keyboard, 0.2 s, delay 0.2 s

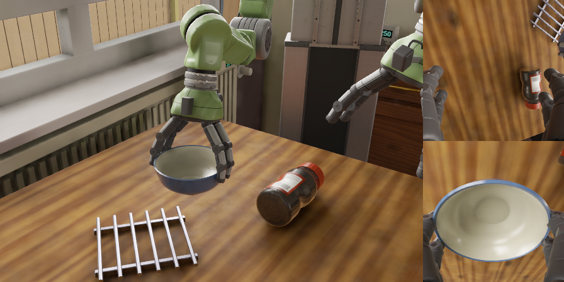R -40 425 769, -12 96 -24, 89 -1 -45, 120, tips 19 -71 146, 18 65 147, -18 70 147, -18 -73 146. L 240 281 585, -31 95 1, -64 -21 74, 126, tips 18 74 147, 18 -74 147, -18 -74 147, -18 74 147. Camera 1319, 0 44 90, 100 0 0

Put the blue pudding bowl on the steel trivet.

R> a18 f21 s16 x15
